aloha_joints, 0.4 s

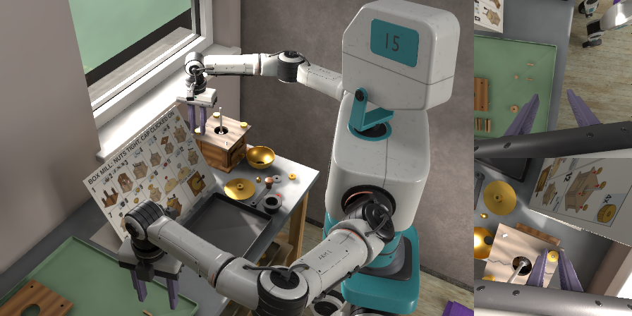R joints 86 34 -85 50 -94 90 -72, 612 -336 129, 0 1 -100, 100 -5 0, 24. L joints 124 62 -121 91 -75 90 -67, 470 400 227, 0 0 -100, -100 3 0, 64. Torso joints 377. Base. Camera 137 1009 1215, 18 -74 -65, -97 -24 0
[2.168, 1.078, -2.117, 1.581, -1.301, 1.563, -1.172, 0.50, 1.506, 0.598, -1.476, 0.872, -1.644, 1.575, -1.251, 0.18, 0.377, 0.000, 0.000, 0.000]

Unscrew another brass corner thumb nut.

[2.166, 1.075, -2.117, 1.578, -1.299, 1.564, -1.172, 0.50, 1.503, 0.601, -1.489, 0.873, -1.641, 1.564, -2.229, 0.00, 0.376, 0.000, 0.000, 0.000]
